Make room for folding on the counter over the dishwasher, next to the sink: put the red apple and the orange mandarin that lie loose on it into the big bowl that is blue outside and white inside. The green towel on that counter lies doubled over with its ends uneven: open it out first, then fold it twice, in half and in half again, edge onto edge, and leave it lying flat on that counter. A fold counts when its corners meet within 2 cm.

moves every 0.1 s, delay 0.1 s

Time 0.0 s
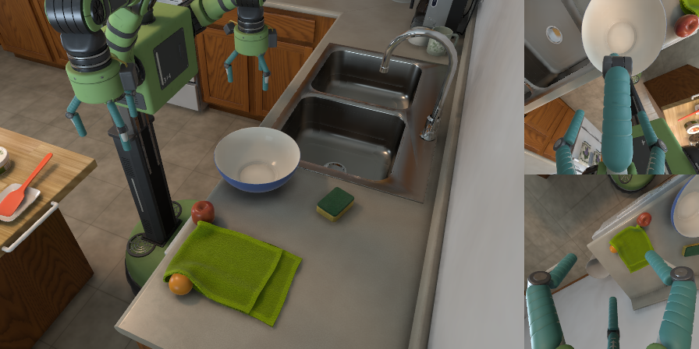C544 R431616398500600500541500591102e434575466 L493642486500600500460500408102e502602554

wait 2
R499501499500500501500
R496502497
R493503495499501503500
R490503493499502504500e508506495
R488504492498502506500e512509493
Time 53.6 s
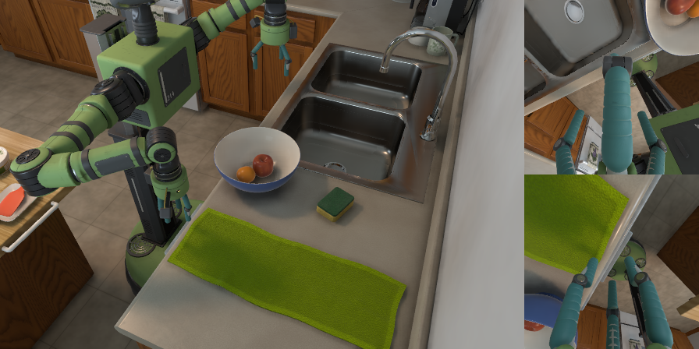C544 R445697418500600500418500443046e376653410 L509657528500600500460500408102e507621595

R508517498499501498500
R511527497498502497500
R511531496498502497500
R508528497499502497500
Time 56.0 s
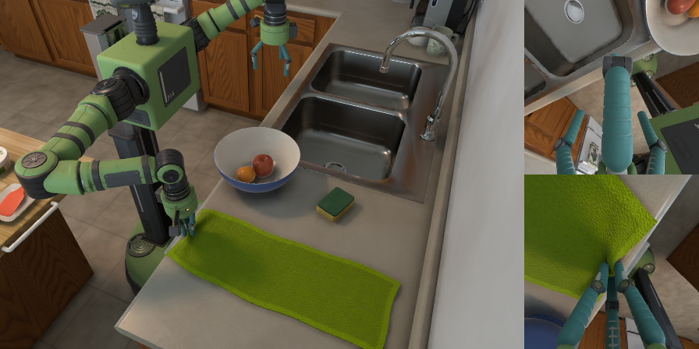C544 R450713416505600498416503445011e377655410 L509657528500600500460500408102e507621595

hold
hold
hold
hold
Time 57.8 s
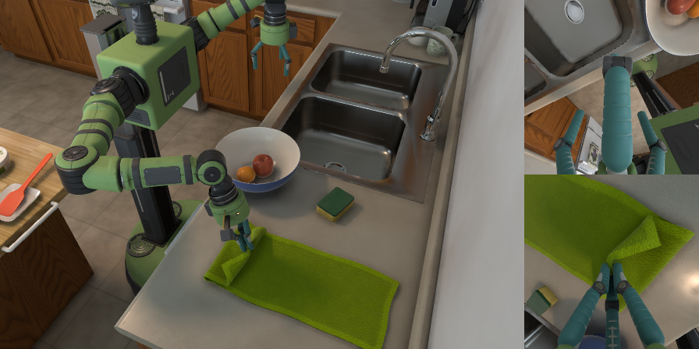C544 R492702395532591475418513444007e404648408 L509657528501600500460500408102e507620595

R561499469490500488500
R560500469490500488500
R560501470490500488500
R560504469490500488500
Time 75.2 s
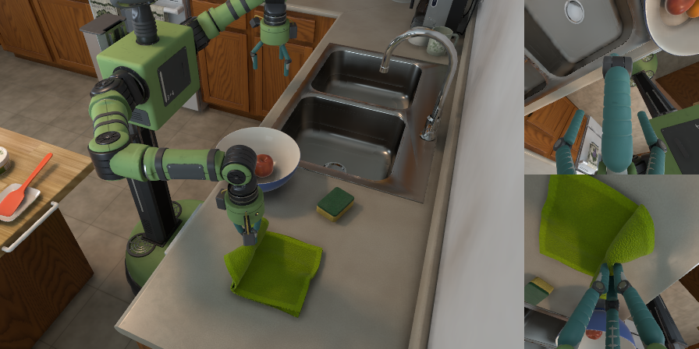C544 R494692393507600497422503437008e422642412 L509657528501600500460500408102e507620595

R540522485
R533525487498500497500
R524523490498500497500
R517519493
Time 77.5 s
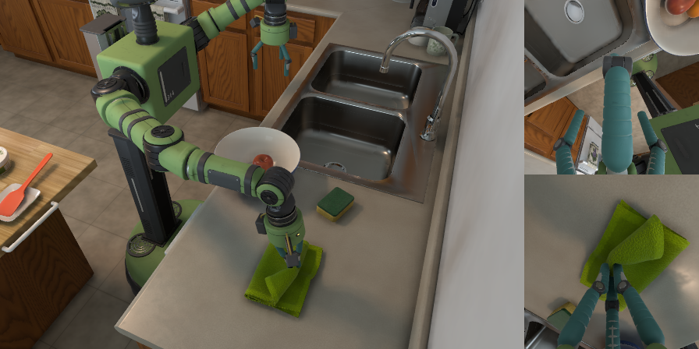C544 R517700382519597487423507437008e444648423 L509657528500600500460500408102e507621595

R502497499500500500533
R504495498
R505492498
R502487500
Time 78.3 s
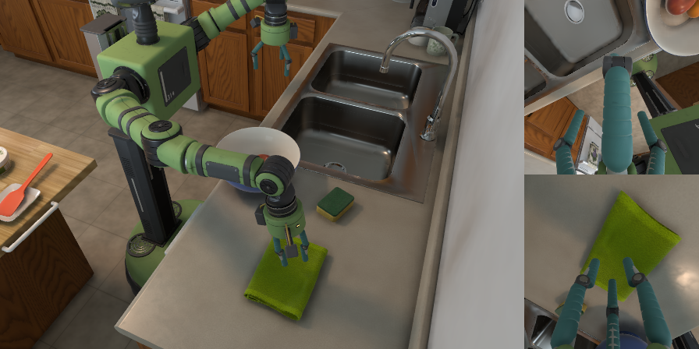C544 R515691383519597487421507439041e444644424 L509657528500600500460500408102e507621595

R453472523506516505507
R448478527507519505500
R446481529507520506505e453490483
R445484529507520506500e455492486
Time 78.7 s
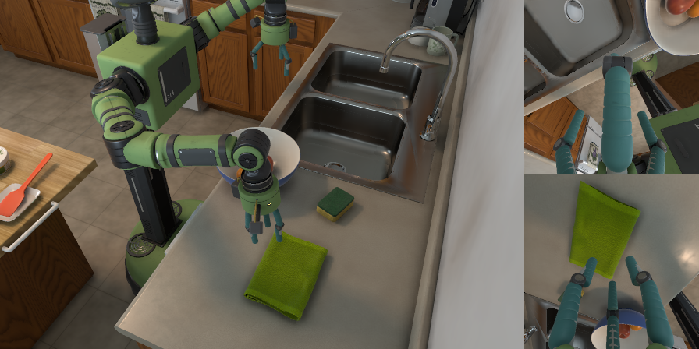C544 R499681391512599490411506456052e428638415 L509657528500600500460500408102e507621595

R445485529507519506505e457494489
R448486528508518506500e461497492
R453487526507517505500
R464490520506514505500
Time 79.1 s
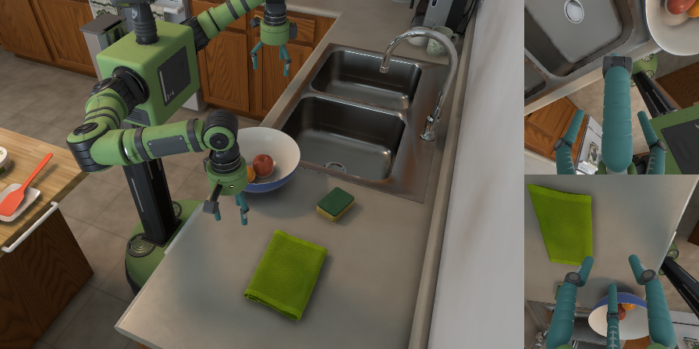C544 R480675401504600496403503478059e412636411 L509657528500600500460500408102e507620595

R474493514504510504500
R486496508503506502500
hold
hold
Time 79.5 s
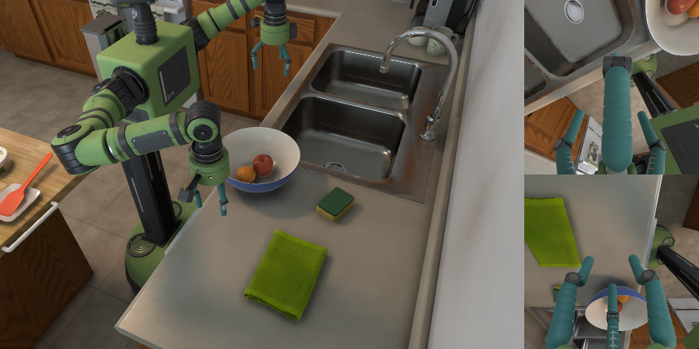C544 R471673406501600500401501490059e404636410 L509657528500600500460500408102e507621595

hold
R504502493498499499497
R509505485496497497488
R517509472493496494500
R523512462491495491490
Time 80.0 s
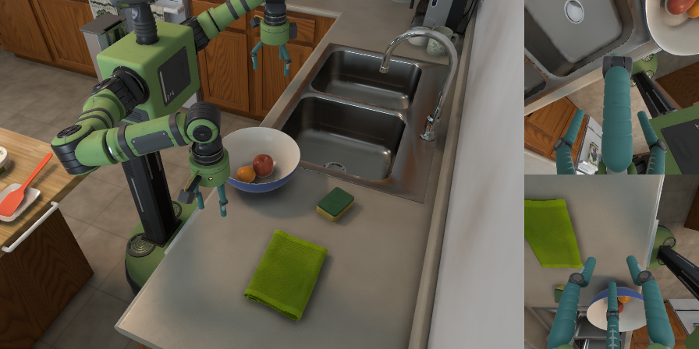C544 R473673404502600498401502489048e405636410 L509657528500600500460500408102e507621595

R528515454489494489500
R530517450488493488487
R530518449487492487500
R529519450486492487486
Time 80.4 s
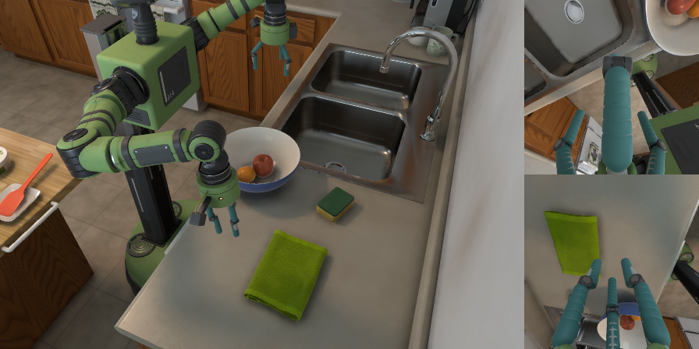C544 R482678389514598487402511481028e407639409 L509657528500600500460500408102e507621595

R528521450486492486500
R528523451486492486490
R528525451485492485500e504512498
R530526452485492486495e508513500
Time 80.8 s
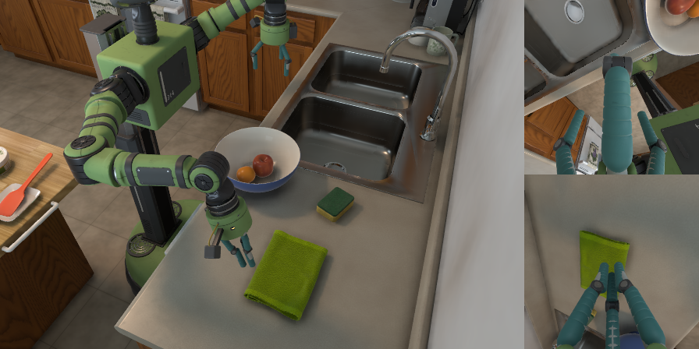C544 R492686372531592475408523469004e409643409 L509657528500600500460500408102e507621595

R532527455485492486500
R534529459487493487500
R535532466491495490500
R534534474494497494500
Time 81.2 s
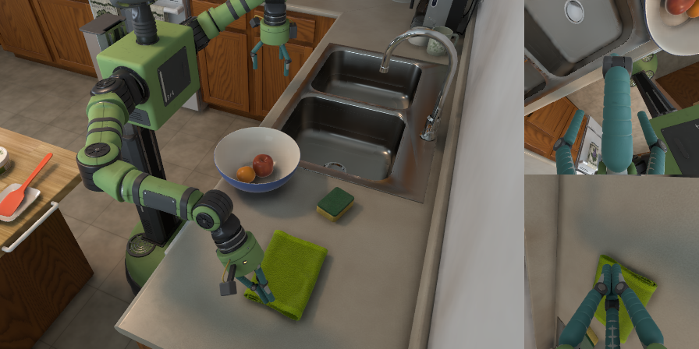C544 R503695356548580464416531456002e414649409 L509657528501600500460500408102e507621596

R527532483
R518529491
R509523496
R503519499
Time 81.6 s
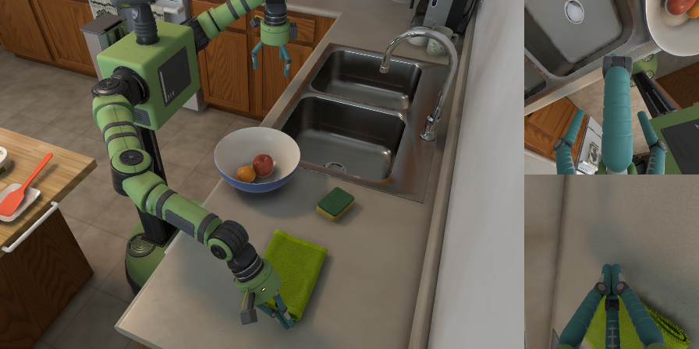C544 R513707348553576462419533452002e428657413 L509657528500600500460500408102e507620595

R500511499
R500506500
hold
hold
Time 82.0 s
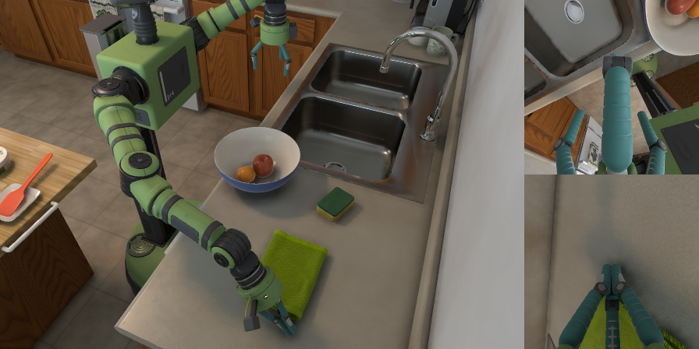C544 R514712348553575461419533452002e430660414 L509657528500600500460500408102e507621595

hold
R502499503
R503500507
R502499510
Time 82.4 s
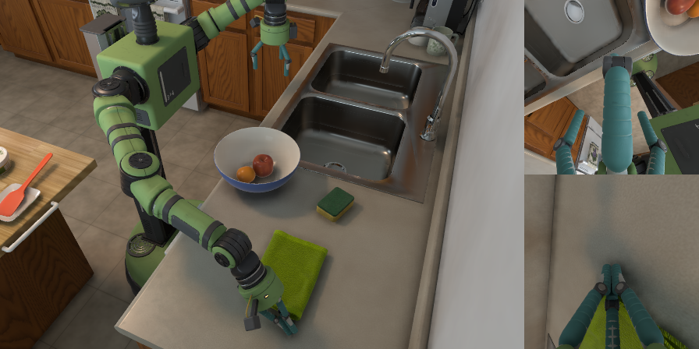C544 R514712349553575461419533452002e430660414 L509657528500600500460500408102e507621595

R500499510
R499499510
R498500509
R499500507
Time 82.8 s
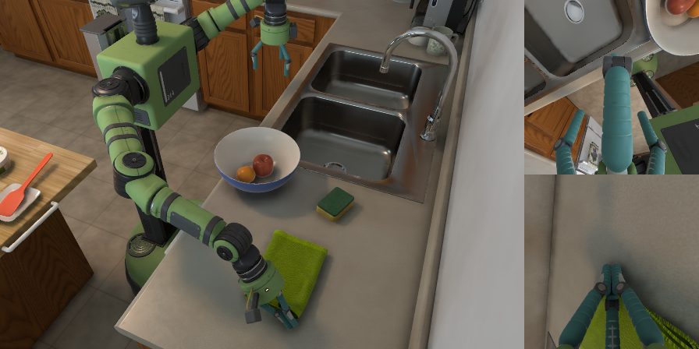C544 R514712352553575461419533452002e427658413 L509657528500600500460500408102e507621595

hold
R500500501
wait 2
R500498502
R500496504
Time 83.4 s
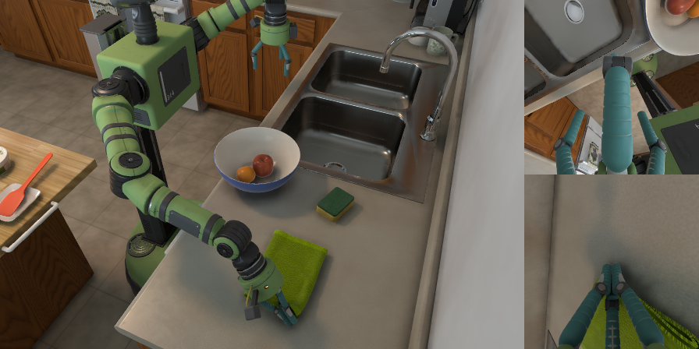C544 R514712353553575461419533452002e425657412 L509657528500600500460500408102e507621595

R500493505
R500492505
R499490504
R499488504
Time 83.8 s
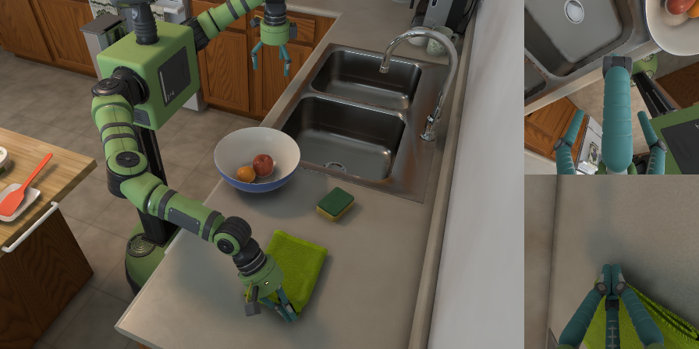C544 R514710355553575461419533452002e424656412 L509657528500600500460500408102e507621595

R500483506
R502479510501502501510
R506479517501507503504
R509481523500513505511
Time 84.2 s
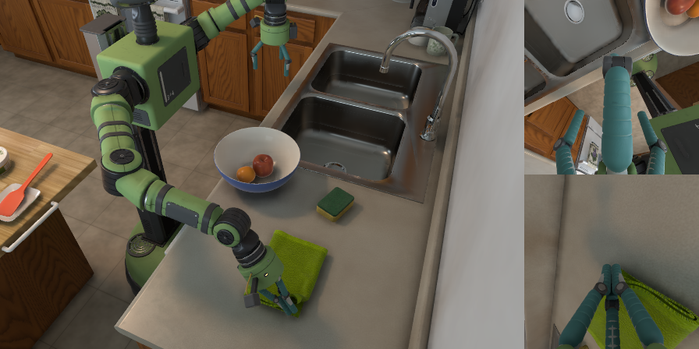C544 R514704357553575461418533452002e422653411 L509657528500600500460500408102e507621595

R513485528500518506500
R515487530500520507518
R516491531500521507500
R516493531500521508511
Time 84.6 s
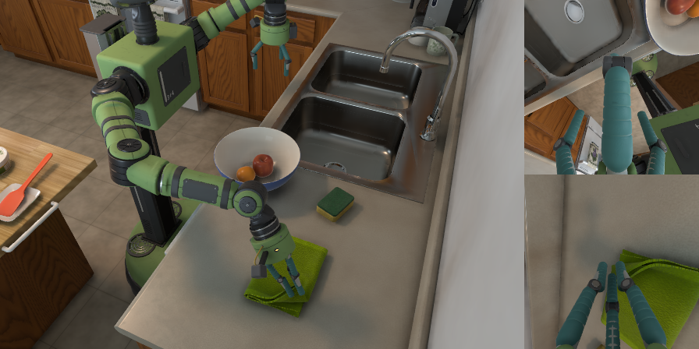C544 R518698366540579453409527469022e429648414 L509657528500600500460500408102e507621595

R515496530500521508500
R515496528500519507505
R512498522500515505500
R508499516500510504500
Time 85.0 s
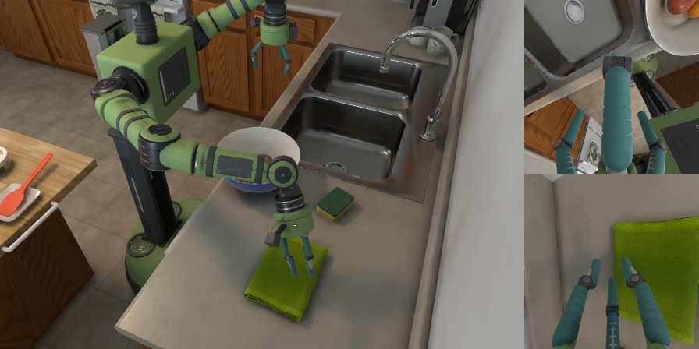C544 R523696377519581445402518493037e444646424 L509657528500600500460500408102e507620595

R503500508500506502500
R501500503
hold
hold
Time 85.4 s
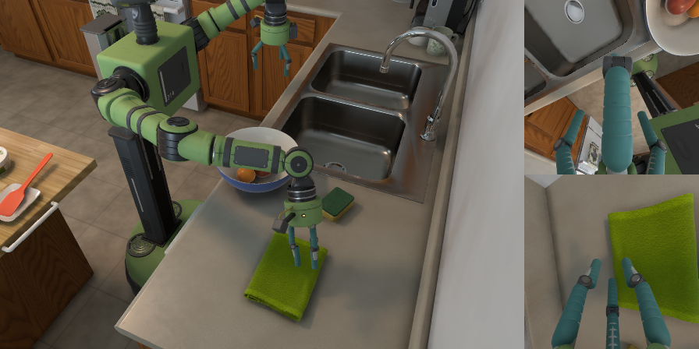C544 R525696381511582444401515503037e451646430 L509657528500600500460500408102e507620595

hold
R503503497498501499503
R505507492496502498507
R508513487493503496500
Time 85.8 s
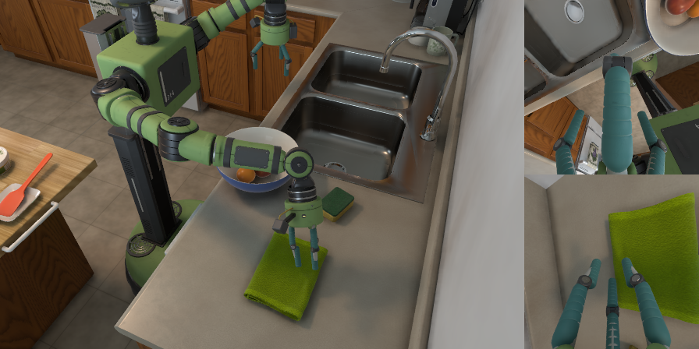C544 R526696380511581443401516503041e451646430 L509657528500600500460500408102e507621595

R509516484492504495500
R508518486492504495500
R506516490494503496500
R503515495
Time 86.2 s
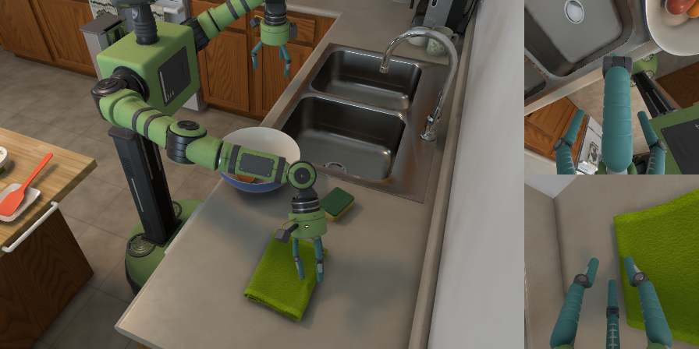C544 R529702375512575435403521506044e455651433 L509657528500600500460500408102e507621595

R501515498
R500515499
R500514500500500500490
R499510501
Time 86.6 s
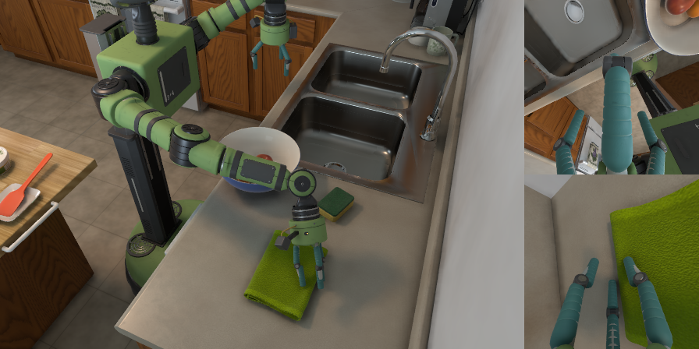C544 R529707374513574434403523507044e456655434 L509657528500600500460500408102e507621595

R498506502500500500480
R497504503
R496503503500500500490
R497503503500500500490
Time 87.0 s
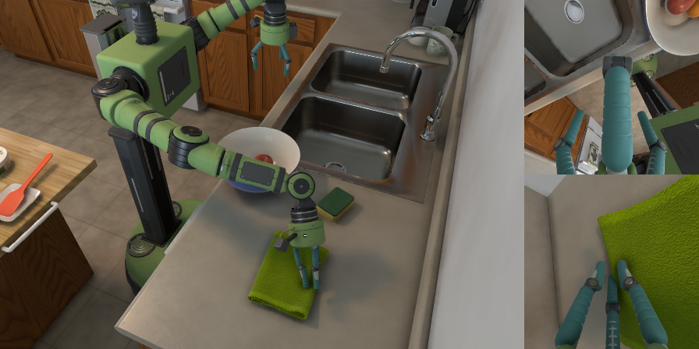C544 R528709375513574433403523507019e455656433 L509657528500600500460500408102e507621595

R497503503500500500493
R498503503501500500494
R499502503
hold
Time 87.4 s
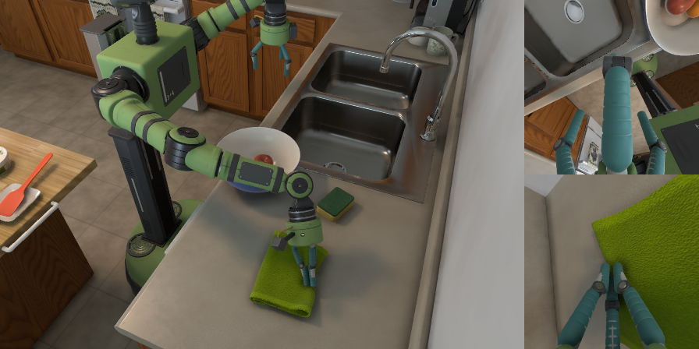C544 R527710376513574434403523507008e453655431 L509657528500600500460500408102e507621595

R500501501
R499496501
R498489501
R497484502
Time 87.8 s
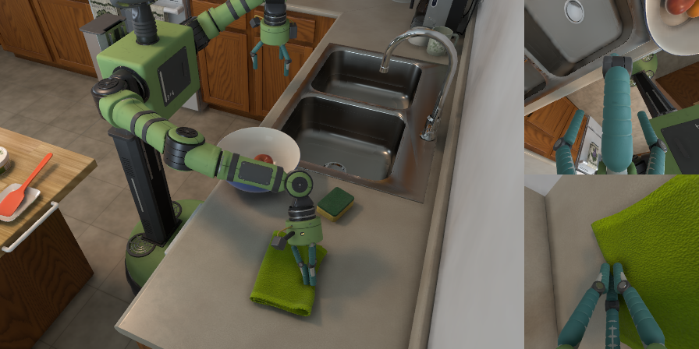C544 R527709377513574434403523507008e453655431 L509657528500600500460500408102e507621595

R497482501e495486496
R498487501
hold
R500499500
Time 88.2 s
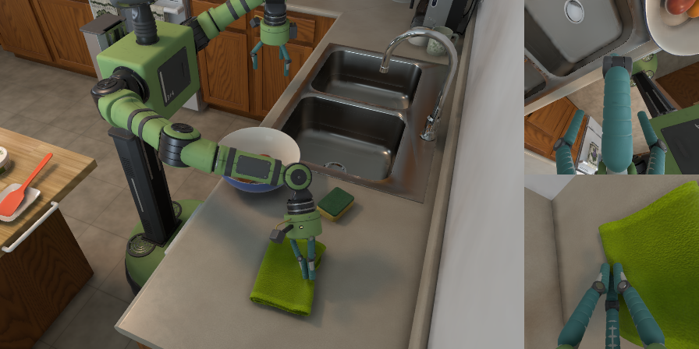C544 R526704377513574434403523507008e451651429 L509657528500600500460500408102e507621595

hold
hold
hold
R496492503
R492485505
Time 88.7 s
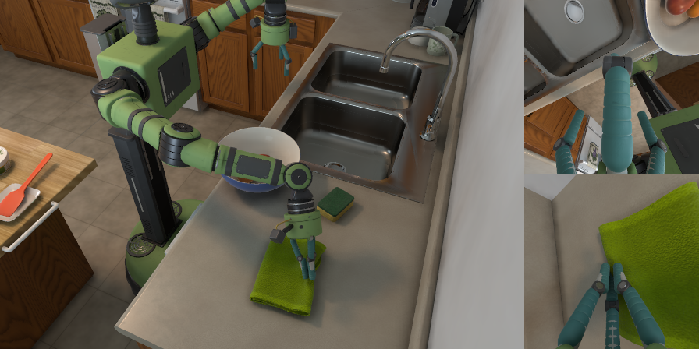C544 R526704377513574434403523507008e451650429 L509657528500600500460500408102e507621595

R486478507
R483477509
R482480509
R485484509
